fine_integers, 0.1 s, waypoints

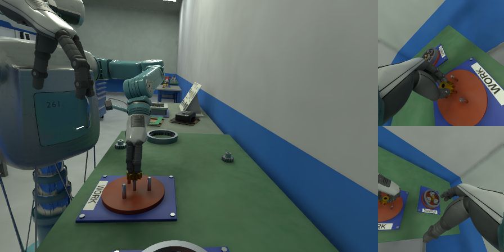R 519 -267 1189, 0 0 -100, 100 0 0, 96, tips 15 -12 123, 24 105 124, 6 106 125. L 541 -102 974, 0 -1 -100, -65 76 0, 15, tips 16 -30 124, 25 -59 126, 7 -61 126. Base. Camera 857 -493 1231, -37 89 -27, 91 41 7
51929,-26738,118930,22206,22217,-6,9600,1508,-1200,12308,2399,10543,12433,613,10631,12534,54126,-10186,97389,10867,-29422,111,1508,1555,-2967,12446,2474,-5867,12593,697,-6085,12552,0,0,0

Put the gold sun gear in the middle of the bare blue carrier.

51946,-26754,118865,22211,22212,-8,9600,1500,-1198,12309,2322,10562,12426,553,10632,12533,54124,-10247,95283,10912,-29442,37,0,1660,-4371,12047,2311,-5173,12375,646,-5377,12251,-15,-19,4
